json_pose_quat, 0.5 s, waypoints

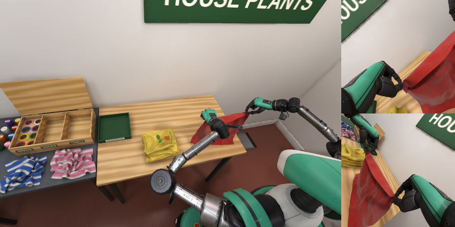R 526 -167 299, 22 19 -96, 73 62 28, 0, tips 16 40 122, 17 54 123, 7 45 63, -10 43 56, -22 41 51. L 528 102 280, 34 -6 -94, -92 19 -34, 0, tips 16 -41 123, 17 -55 124, 7 -45 63, -11 -43 56, -22 -42 51. Base. Camera 73 516 971, 60 -24 -76, -26 -96 10
{"right": {"position": [0.526, -0.167, 0.299], "rotation": [0.060, 0.414, 0.899, 0.131], "gripper": 0.000, "thumb": [0.016, 0.040, 0.122], "index": [0.017, 0.054, 0.123], "middle": [0.007, 0.045, 0.063], "ring": [-0.010, 0.043, 0.056], "little": [-0.022, 0.041, 0.051]}, "left": {"position": [0.528, 0.102, 0.280], "rotation": [0.113, -0.624, 0.762, -0.133], "gripper": 0.000, "thumb": [0.016, -0.041, 0.123], "index": [0.017, -0.055, 0.124], "middle": [0.007, -0.045, 0.063], "ring": [-0.011, -0.043, 0.056], "little": [-0.022, -0.042, 0.051]}, "base": [0.000, 0.000, 0.000]}

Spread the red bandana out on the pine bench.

{"right": {"position": [0.570, -0.167, 0.275], "rotation": [0.066, 0.415, 0.896, 0.143], "thumb": [0.016, 0.048, 0.119], "index": [0.018, 0.046, 0.120], "middle": [0.007, 0.044, 0.063], "ring": [-0.010, 0.043, 0.055], "little": [-0.021, 0.041, 0.052]}, "left": {"position": [0.572, 0.103, 0.257], "rotation": [0.119, -0.623, 0.760, -0.143], "thumb": [0.017, -0.050, 0.120], "index": [0.018, -0.044, 0.120], "middle": [0.006, -0.045, 0.063], "ring": [-0.011, -0.043, 0.055]}}
